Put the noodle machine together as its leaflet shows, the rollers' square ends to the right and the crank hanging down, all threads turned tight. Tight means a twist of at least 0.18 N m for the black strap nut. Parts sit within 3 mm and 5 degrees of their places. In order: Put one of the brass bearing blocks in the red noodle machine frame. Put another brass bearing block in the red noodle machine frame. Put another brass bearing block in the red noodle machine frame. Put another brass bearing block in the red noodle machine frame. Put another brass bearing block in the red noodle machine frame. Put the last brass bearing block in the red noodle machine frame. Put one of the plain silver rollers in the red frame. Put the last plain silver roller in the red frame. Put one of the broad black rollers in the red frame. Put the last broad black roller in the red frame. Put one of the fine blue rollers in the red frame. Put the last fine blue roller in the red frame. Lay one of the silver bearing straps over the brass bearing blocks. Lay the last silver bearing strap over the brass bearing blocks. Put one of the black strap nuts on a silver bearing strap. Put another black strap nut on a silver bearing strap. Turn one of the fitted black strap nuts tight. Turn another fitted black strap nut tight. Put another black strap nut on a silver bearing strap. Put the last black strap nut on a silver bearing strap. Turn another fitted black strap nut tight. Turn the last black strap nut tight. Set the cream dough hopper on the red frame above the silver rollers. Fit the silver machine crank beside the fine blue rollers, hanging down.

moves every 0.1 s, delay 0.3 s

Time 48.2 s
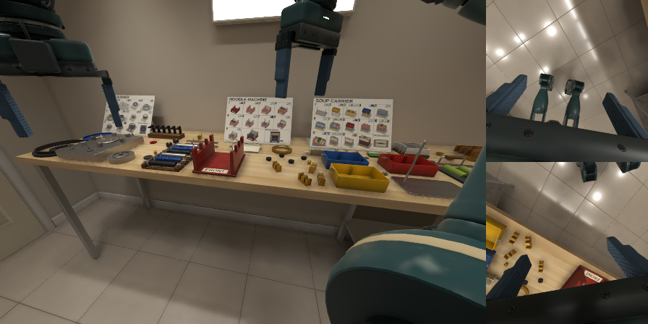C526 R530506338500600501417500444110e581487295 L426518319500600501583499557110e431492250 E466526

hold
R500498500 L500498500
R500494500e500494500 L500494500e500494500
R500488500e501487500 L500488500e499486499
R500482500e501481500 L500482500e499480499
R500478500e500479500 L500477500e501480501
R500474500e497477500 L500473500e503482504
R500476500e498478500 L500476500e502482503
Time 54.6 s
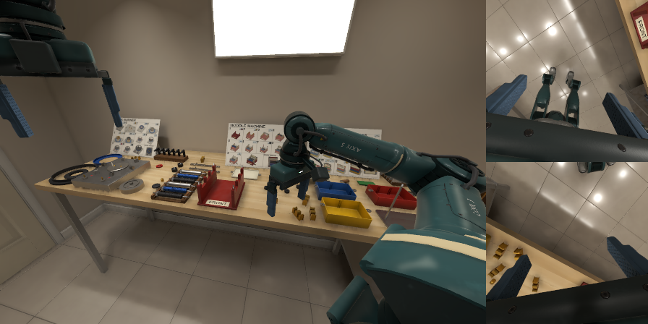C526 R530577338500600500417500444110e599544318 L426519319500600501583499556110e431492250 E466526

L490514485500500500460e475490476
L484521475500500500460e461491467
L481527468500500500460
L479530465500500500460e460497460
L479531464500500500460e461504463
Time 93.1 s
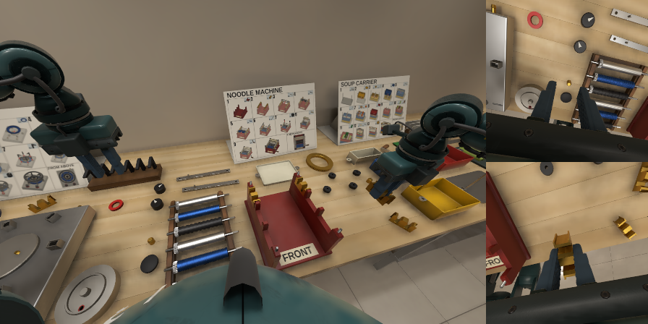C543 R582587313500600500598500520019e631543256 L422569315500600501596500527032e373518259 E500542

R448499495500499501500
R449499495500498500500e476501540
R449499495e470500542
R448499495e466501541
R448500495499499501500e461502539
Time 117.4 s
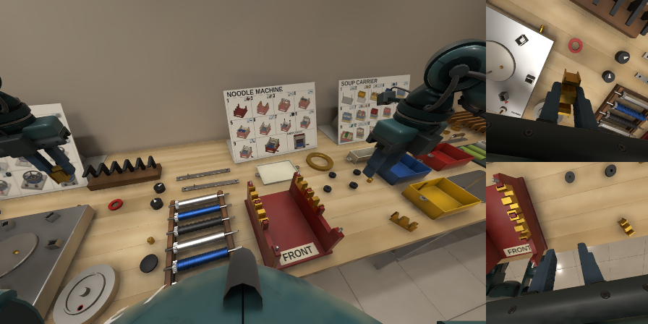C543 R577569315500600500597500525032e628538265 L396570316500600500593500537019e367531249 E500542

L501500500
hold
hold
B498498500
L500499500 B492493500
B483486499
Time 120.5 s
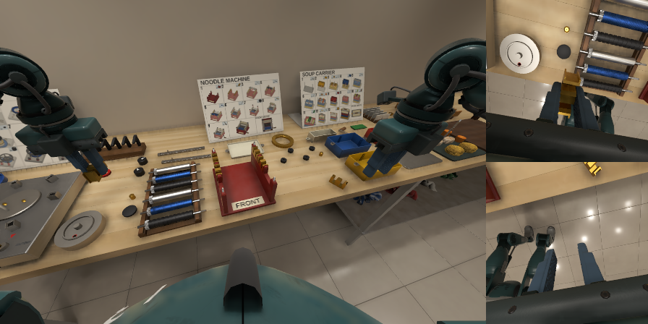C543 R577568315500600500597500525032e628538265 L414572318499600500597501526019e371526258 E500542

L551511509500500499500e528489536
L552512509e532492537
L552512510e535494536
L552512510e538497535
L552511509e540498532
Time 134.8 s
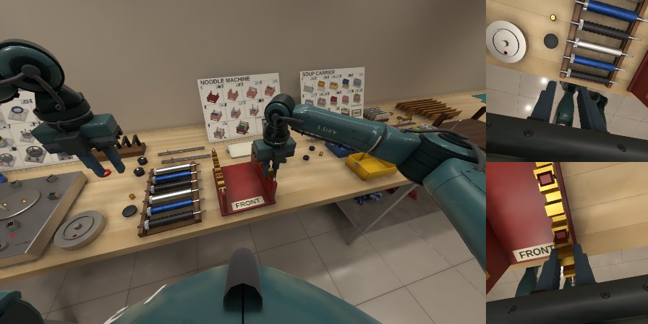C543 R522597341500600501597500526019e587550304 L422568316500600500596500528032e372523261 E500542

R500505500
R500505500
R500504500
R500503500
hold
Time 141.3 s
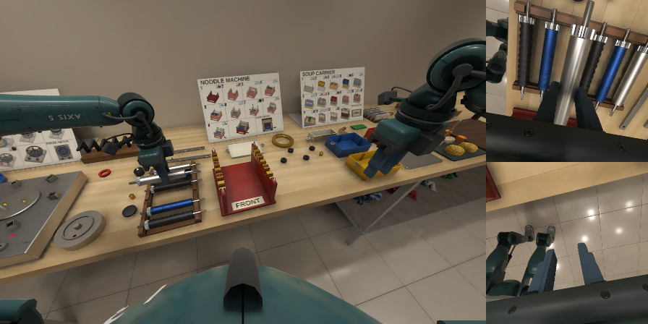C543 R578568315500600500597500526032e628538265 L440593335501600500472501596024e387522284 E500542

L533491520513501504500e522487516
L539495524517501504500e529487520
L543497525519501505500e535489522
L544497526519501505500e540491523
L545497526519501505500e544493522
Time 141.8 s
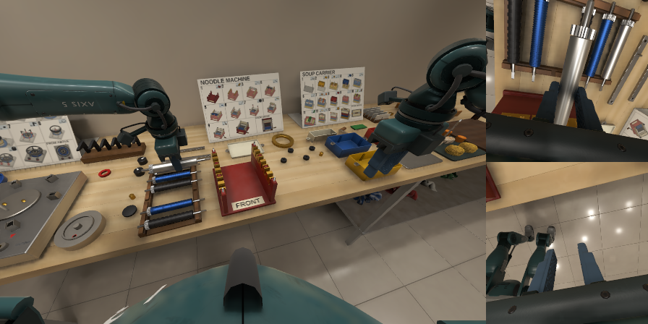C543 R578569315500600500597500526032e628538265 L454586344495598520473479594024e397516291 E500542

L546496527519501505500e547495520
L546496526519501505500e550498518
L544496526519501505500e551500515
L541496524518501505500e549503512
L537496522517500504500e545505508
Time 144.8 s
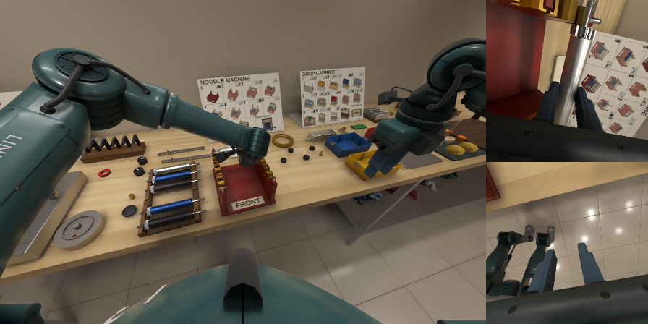C543 R578568315500600500597500526032e628538265 L495592369479564574483423562024e445521308 E500542

L500504499
L500504500
L500504499
L500504499
L500504499
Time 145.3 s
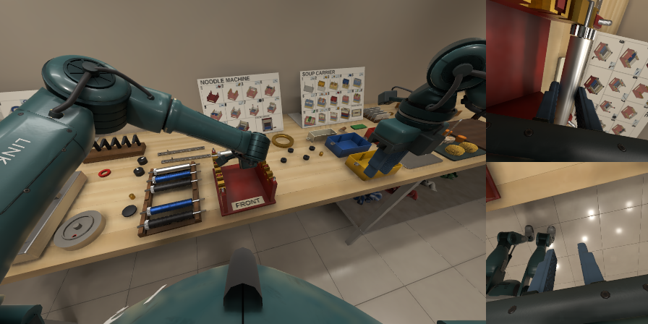C543 R578568315500600500597500526032e628538265 L495595369479564574483423561024e446523308 E500542

L500503499
L500503499
L501502499
hold
hold
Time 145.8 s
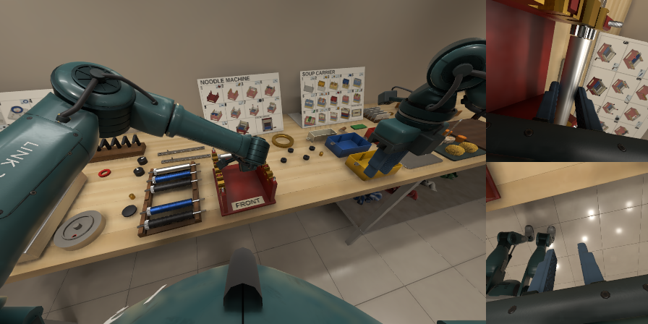C543 R578568315500600500597500526032e628538265 L495598369479564574483423562024e446524309 E500542

L500501499
L500499500500500500500
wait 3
L500500500500500500510
L500500500500500500506
hold
hold
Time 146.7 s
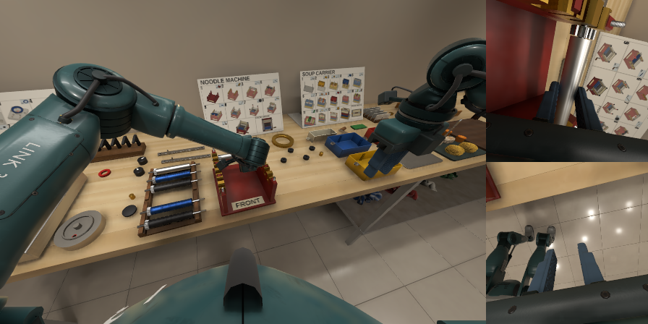C543 R578568315500600500597500526032e628538265 L495598369479564574482423561024e446525309 E500542

L501498497
L503492489
L504485484
L504478484
L502473489499500500500
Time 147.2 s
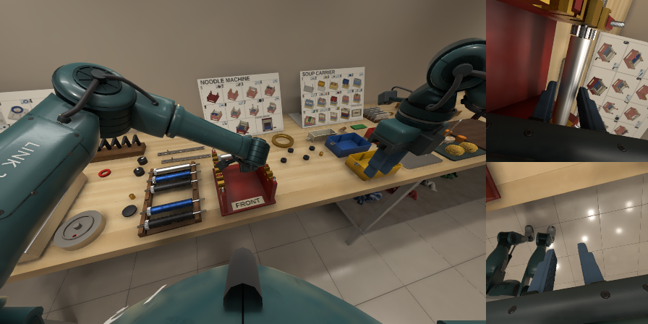C543 R578568315500600500597500526032e628538265 L496597367479564574482423561030e446524309 E500542

L498469495498500500500
L491471500496500499505
L479483503492500498500
L466496506487500496500
L455506507483500495500
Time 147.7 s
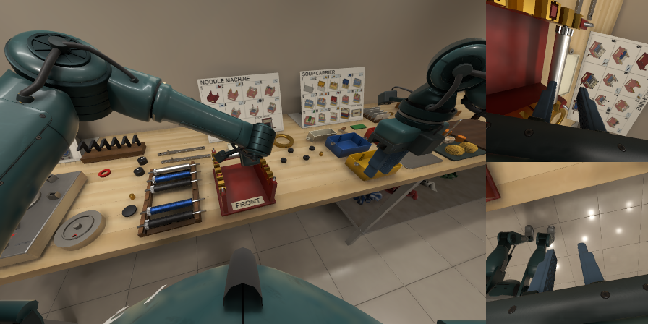C543 R577568315499600500597501526032e628538265 L495582362479566572482425564033e441514306 E500542

L449510507480499495500
L447511507479499494500
L448510508479500494500
L448510507479500494500
L448509507479500494500
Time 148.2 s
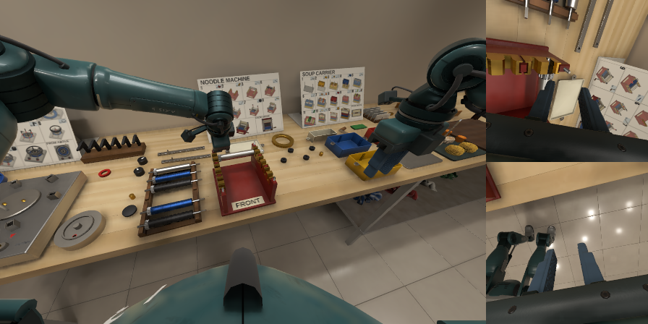C543 R578568315499600500597501526032e628538265 L472584366486587547475451584035e418517303 E500542

L449509506480500495500
L454508505482500495500
L463507505485500496500
L474507504490500498500
L486510502494501499500
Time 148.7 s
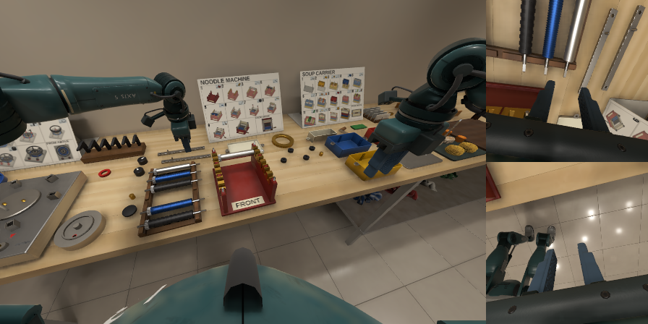C543 R578568315500600500597500526032e628538265 L444589369497599511472488595035e406525300 E500542

L493510500e503503503
L498506500
hold
hold
hold
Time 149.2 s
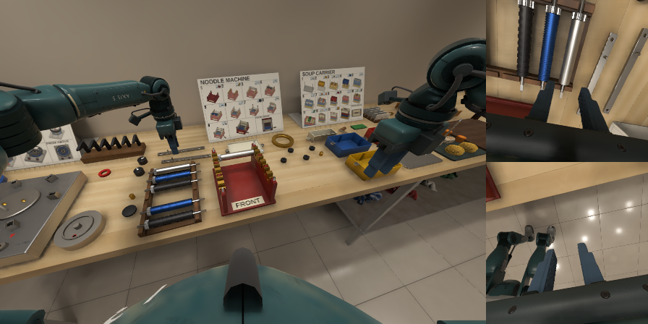C543 R578568315500600500597500526032e628538265 L436593370500600501472500596035e408529301 E500542

hold
hold
L500501500
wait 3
Re500497500 L495509498499499500500
L489520496
L486530495
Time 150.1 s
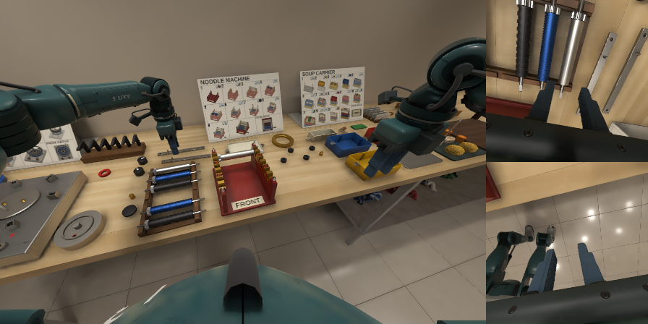C543 R578568315500600500597500526032e628538265 L436594370500600501472499596035e408529301 E500542

L488536495
L493535497
L498531499
L500523500
L500516500
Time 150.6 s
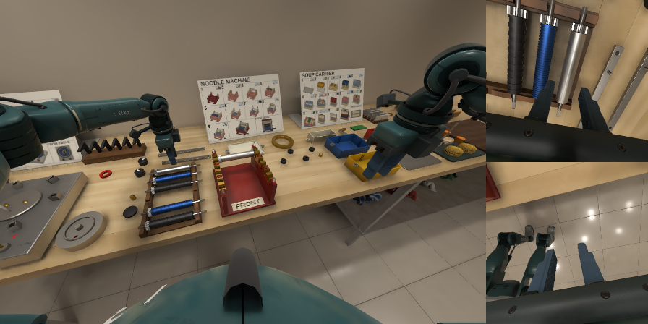C543 R578570315500600500597500526032e628538264 L431609368500600500471500596035e405537301 E500542

L500507500
L500502500
L500500500500499500500
hold
hold
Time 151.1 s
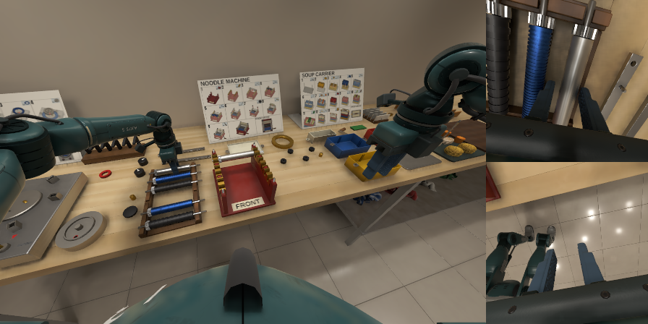C543 R578570315500600500597500526032e628538264 L431618368500600500472500596035e406541301 E500542

L500499500500500500465
hold
hold
hold
L500499500
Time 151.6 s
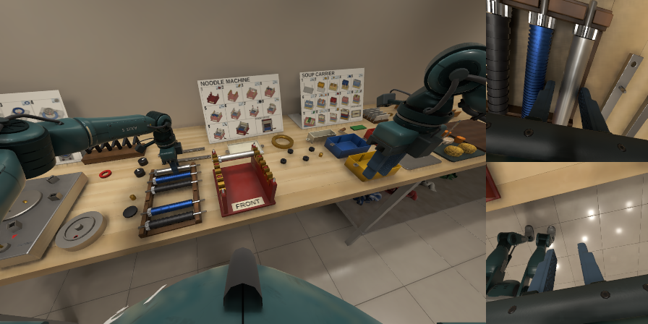C543 R578570315500600500597500526032e628538265 L431618368500600500471500596031e406541301 E500542

L500491500
L500481500
L500466500
L500458500
L500456501
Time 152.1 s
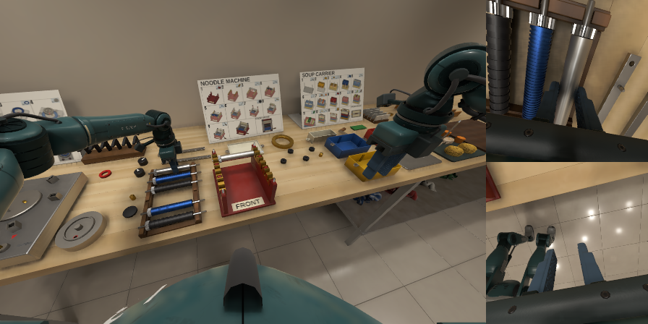C543 R578570315500600500597500526032e628538264 L430615368500600500471500596024e405539301 E500542

L500464501
L500475500
L500484500
hold
L500496500
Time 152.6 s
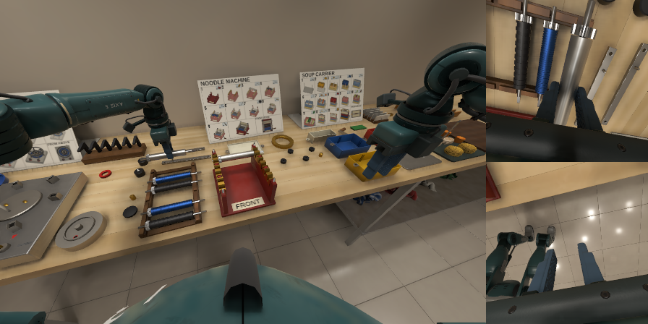C543 R578570315500600500597500526032e628538264 L430596368500600500471500596024e403531299 E500542

hold
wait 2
L503489500e501492498
L507480500502500501500e501487498
L517478499506500502500e500485497
L527485498510500503500e499486496
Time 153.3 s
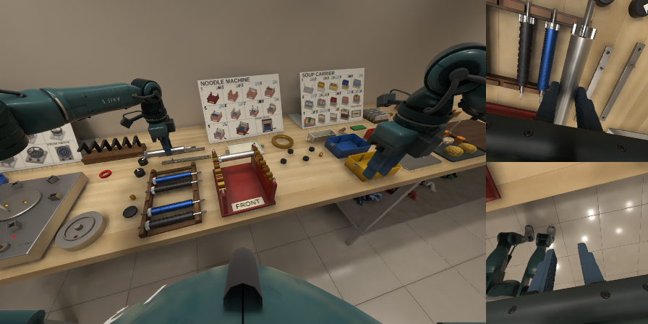C543 R578570315500600500597500526032e628538264 L430594368500600500471500596024e404529299 E500542

L538491497513501504500e502488498
L546495496516501505500e508486501
L551497496518500505500
L552497496518500505500
L553497496518501505500
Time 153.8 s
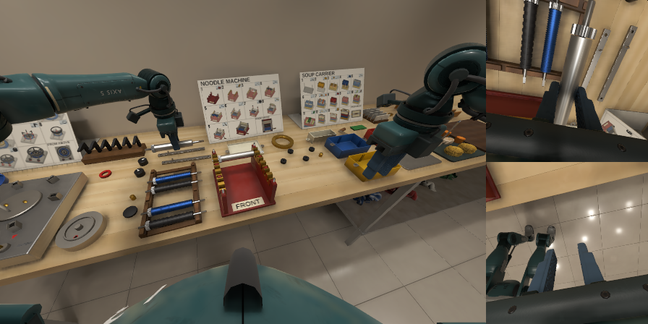C543 R578570315500600500597500526032e628538264 L444587367495598517472483594024e405521298 E500542

L552496496518501505500
L552495496518500505500
L551495495518500505500
L549496495517500505500e548494508
L544497496516500504500e548497506
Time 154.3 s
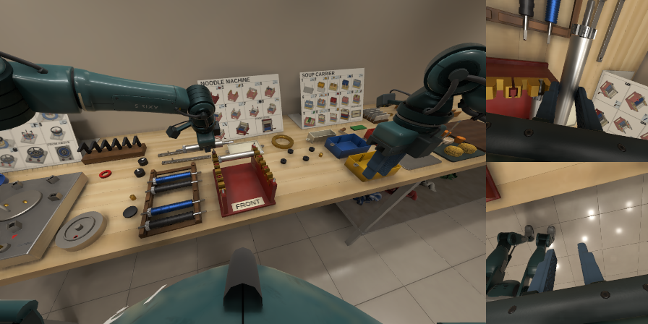C543 R578570315500600500597500526032e628538264 L470586366487588546476452584024e417517302 E500542

L536500497513500503500
L527505497510501503500
L515509498506500502500
L506509499
L501506499
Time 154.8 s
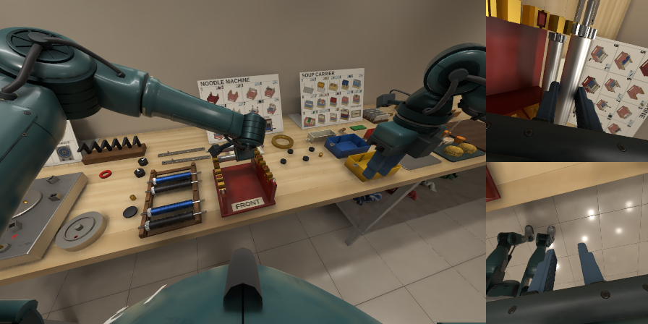C543 R577570315500600500597500526032e628538264 L496586364480568571481426565024e444517307 E500542

hold
hold
hold
hold
L499498500501500501500
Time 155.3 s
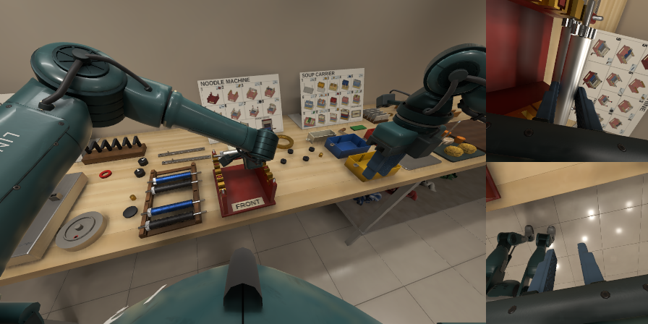C543 R578570315500600500597500526032e628538264 L499590364479565573481424562024e447519307 E500542

L498499499
L497501498
L496502498
L496503499
L498503499
L499503499
L500504499
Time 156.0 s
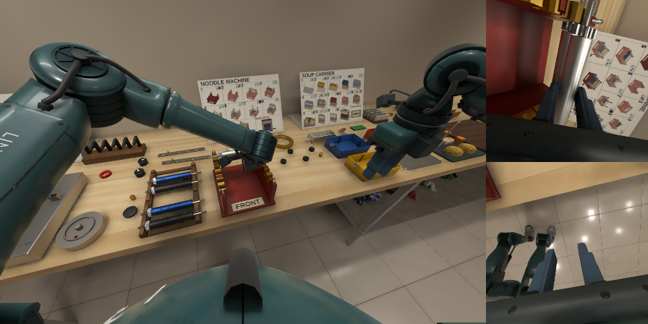C543 R578570315500600500597500526032e628538264 L498590363479564573482424562024e446519308 E500542

L500504499
L500504499
L500504499
L500504500
L500504500
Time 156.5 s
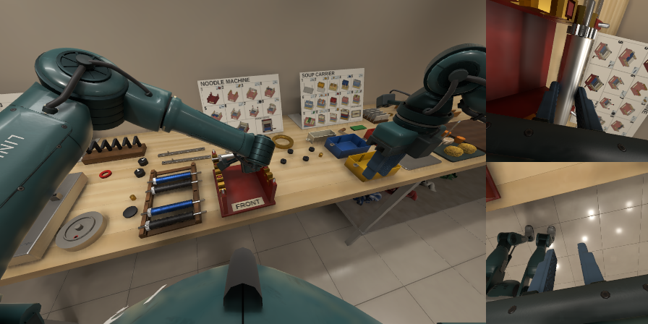C543 R578570315500600500597500526032e628538264 L497593363479565573482424562024e446521308 E500542

L500504499
L501504499
L501504500
L500504500
L500503500
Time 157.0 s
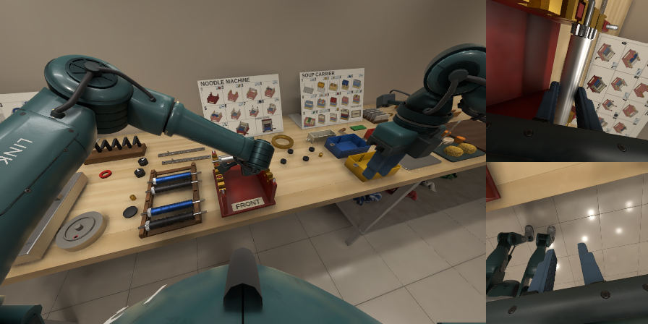C543 R578570315500600500597500526032e628538264 L497596363478564573482424562024e447523309 E500542

L500503500
L500503500
L500503500
hold
L500501499500500500500
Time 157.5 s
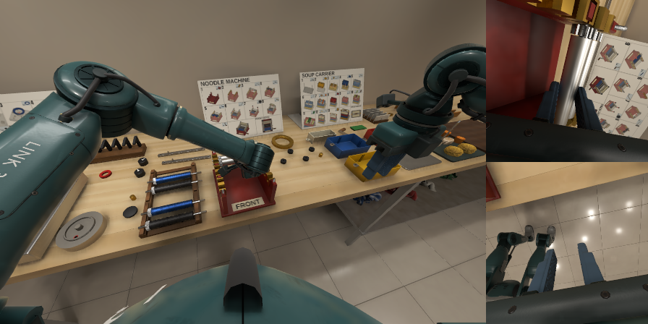C543 R578570315500600500597500526032e628538264 L497599363478564573482424562024e447525309 E500542

hold
hold
L500499500500500500500
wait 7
L500500500500500500510
L500500500500500500506
hold
hold
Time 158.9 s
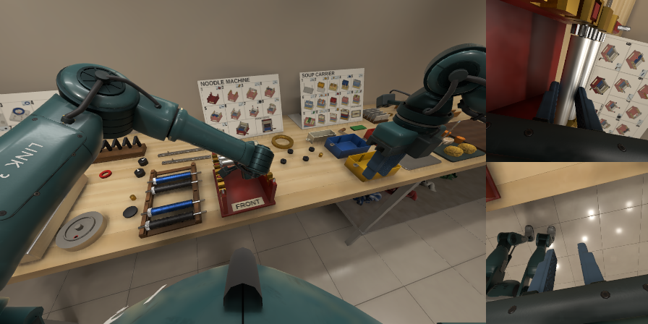C543 R578570315500600500597500526032e628538264 L497600363479564574482423562024e447525309 E500542

L501499498
L502494491
L504488485
L504480484
L503475487
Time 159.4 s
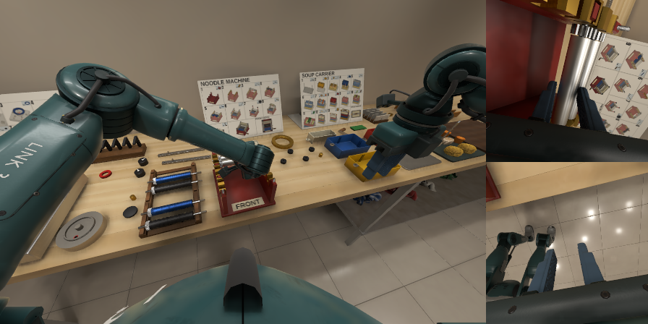C543 R578570315500600500597500526032e628538264 L497599363479564574482423562030e447525309 E500542

L499471492499500500500
L495471493497500499505
L486481488492499498500
L477494481488499497500
L467504473484500495500
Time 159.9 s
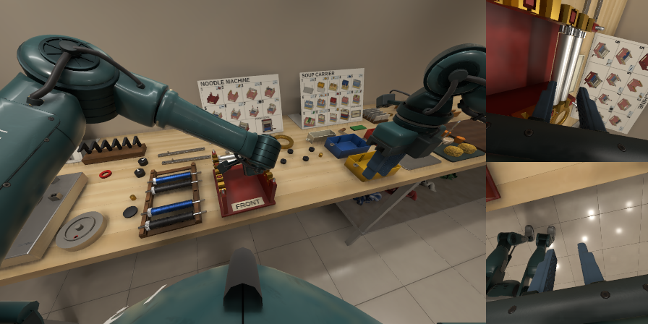C543 R578570315499600500597501526032e628538264 L498585355479566572481425563031e443515306 E500542

L461509467480500494500
L458511464478500494500e446500486
L458511463478500494500
L459510463479500494500
L458510463478500494500
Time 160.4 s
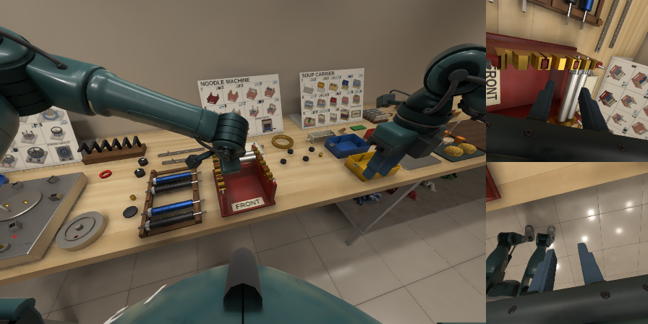C543 R578570315499600500597501526032e628538264 L480586340486587548475450583035e419513302 E500542

L460510464479500495500
L463509467480500495500
L470508473483500496500
L477508479487500497500
L486510488493500499500
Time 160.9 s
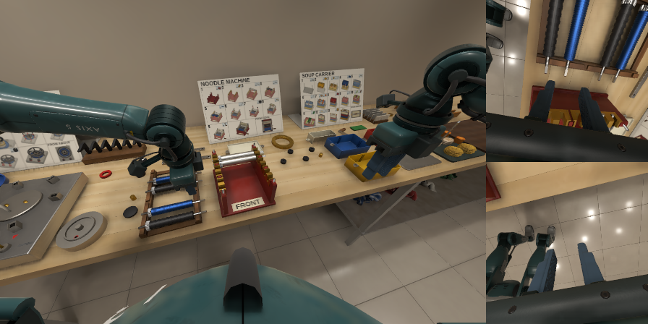C543 R578570315499600500597501526032e628538264 L459591321497599513472487595035e393519289 E500542

L494511495497499500500
L498507498
hold
hold
L499501500
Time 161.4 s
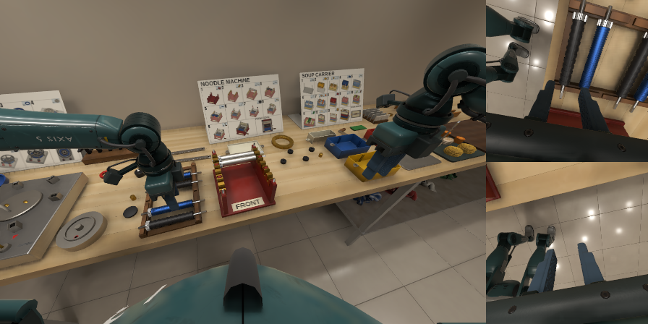C543 R578570315499600500597501526032e628538264 L452596314500600500471500596035e386523284 E500542

L495509499
L489519497e496506496
L487529496499500500500
L489534497
L493534498
L498530499
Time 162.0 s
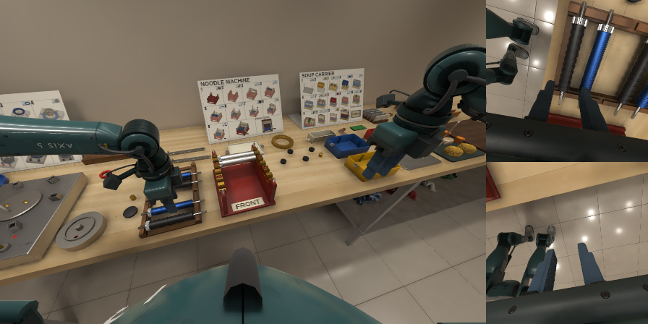C543 R578570315500600500597500526032e628538264 L450600314500600500471500596035e385525283 E500542

L500523500
L500515500
L500507500
hold
hold
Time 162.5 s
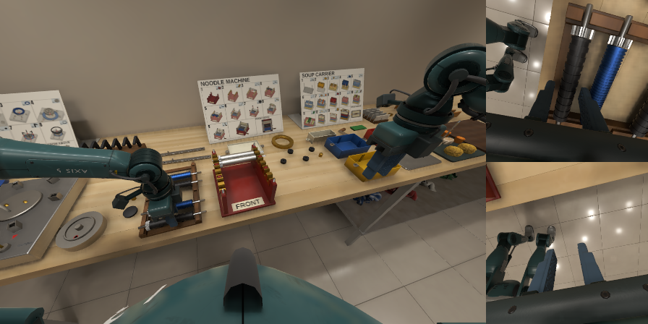C543 R578570315500600500597500526032e628538264 L447617313500600499471501596035e385533284 E500542

L500500500500500500465
hold
hold
hold
L500498500
L500491500
